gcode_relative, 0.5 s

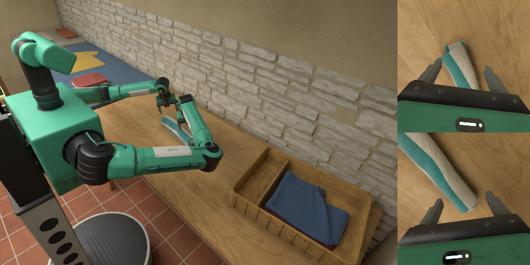R 660 -41 104, 24 13 -96, 81 -57 12, 90. L 678 169 107, 25 12 -96, 81 -56 14, 89. Base. Camera -72 -829 915, 56 55 -62, 72 -70 4

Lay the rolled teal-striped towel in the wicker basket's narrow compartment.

T1 G91 G1 X-3.3 Y4.6 Z-5.2 A-5.1 B7.0 C15.1 S92.6
T2 G91 G1 X-2.7 Y-6.4 Z-5.1 A-4.8 B6.8 C15.0 S93.0
